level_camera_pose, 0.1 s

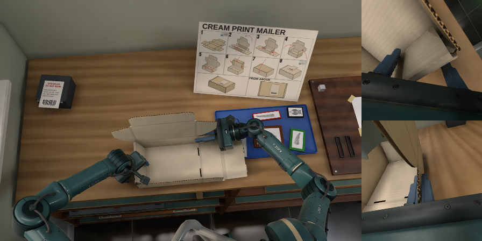R 66 1240 450, -96 26 -9, -9 0 100, 2. L -161 1273 335, 15 98 10, -75 18 -63, 83. Base. Camera 1298, 0 92 39, 100 0 0
R517810363404526491491500600002 L460818334515598510425518437083 B500500500

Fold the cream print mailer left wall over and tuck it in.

R517810363404528491491499600000 L458818337508598518410515459069
